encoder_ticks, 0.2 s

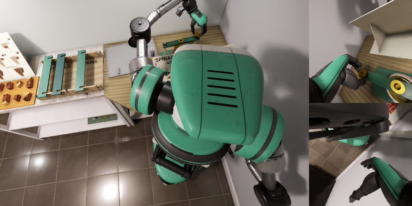R joints -39 37 -22 140 5 -112 3, 36 -255 785, -67 -59 -46, 40 23 -89, 96, tips 15 -12 123, 21 106 124, 4 106 125, -13 107 122, -28 104 102. L joints 100 37 -97 59 132 -79 -78, 573 169 1038, 1 -1 -100, 11 99 0, 23, tips 16 -29 124, 23 -67 125, 6 -66 125, -10 -43 56, -22 -42 51. Torso joints 292. Base. Camera -212 14 1778, 33 24 -91, 43 -90 -8
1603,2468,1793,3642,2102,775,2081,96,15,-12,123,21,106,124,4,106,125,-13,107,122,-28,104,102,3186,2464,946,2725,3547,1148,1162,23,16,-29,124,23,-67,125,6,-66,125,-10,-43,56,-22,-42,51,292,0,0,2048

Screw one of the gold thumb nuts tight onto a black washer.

1603,2468,1793,3641,2102,775,2081,96,15,-12,123,21,106,124,4,106,125,-13,107,122,-28,104,102,3166,2374,969,2579,3550,1005,996,8,15,-36,122,23,-63,124,6,-64,124,-10,-43,56,-22,-42,51,292,0,0,2048
